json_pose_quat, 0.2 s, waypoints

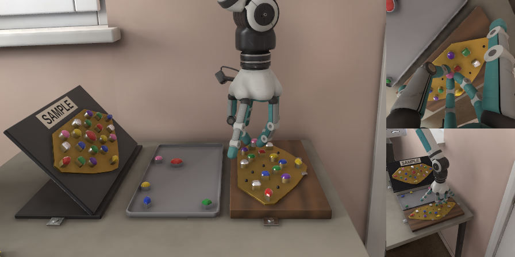R 661 225 805, -1 0 -100, 98 -17 -1, 13, tips 0 -14 146, 100 -32 140, 8 11 147, -9 12 146, -100 -33 140. Base. Camera 598 -587 1100, -8 95 -31, 100 6 -5
{"arm": {"position": [0.661, 0.225, 0.805], "rotation": [0.001, -0.766, -0.643, 0.004], "gripper": 0.013, "thumb": [0.000, -0.014, 0.146], "index": [0.100, -0.032, 0.140], "middle": [0.008, 0.011, 0.147], "ring": [-0.009, 0.012, 0.146], "little": [-0.100, -0.033, 0.140]}, "base": [0.000, 0.000, 0.000]}

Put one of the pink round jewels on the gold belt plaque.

{"arm": {"position": [0.698, 0.240, 0.803], "rotation": [0.000, -0.766, -0.643, 0.001], "gripper": 0.000, "thumb": [0.000, -0.007, 0.142], "middle": [0.003, 0.005, 0.143], "ring": [-0.004, 0.006, 0.144]}}
